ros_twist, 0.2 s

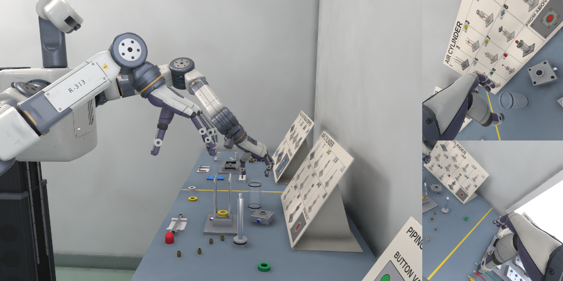R 500 -371 337, 0 0 -100, 99 17 0, 96, tips 15 -12 123, 21 106 124, 4 106 125, -13 107 122, -28 104 102. L 665 151 137, 0 34 -94, -100 0 0, 63, tips 15 -8 125, 24 -86 125, 6 -86 125, -10 -40 66, -21 -39 59. Base. Camera 629 -1146 517, -9 98 -20, 100 9 -1

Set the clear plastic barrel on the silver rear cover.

right_twist: {linear: {x: 0.000, y: 0.000, z: 0.000}, angular: {x: 0.00, y: 0.00, z: 0.00}}
right_gripper: {position: 0.096}
right_thumb: {thumb_x: 0.000, thumb_y: 0.000, thumb_z: 0.000}
right_index: {index_x: 0.000, index_y: 0.000, index_z: 0.000}
right_middle: {middle_x: 0.000, middle_y: 0.000, middle_z: 0.000}
right_ring: {ring_x: 0.000, ring_y: 0.000, ring_z: 0.000}
right_little: {little_x: 0.000, little_y: 0.000, little_z: 0.000}
left_twist: {linear: {x: -0.002, y: -0.005, z: -0.058}, angular: {x: 0.00, y: 0.00, z: 0.04}}
left_gripper: {position: 0.063}
left_thumb: {thumb_x: 0.000, thumb_y: 0.000, thumb_z: 0.000}
left_index: {index_x: 0.000, index_y: 0.000, index_z: 0.000}
left_middle: {middle_x: 0.000, middle_y: 0.000, middle_z: 0.000}
left_ring: {ring_x: 0.000, ring_y: 0.000, ring_z: 0.000}
left_little: {little_x: 0.000, little_y: 0.000, little_z: 0.000}
cmd_vel: {linear: {x: 0.000, y: 0.000}, angular: {z: 0.00}}
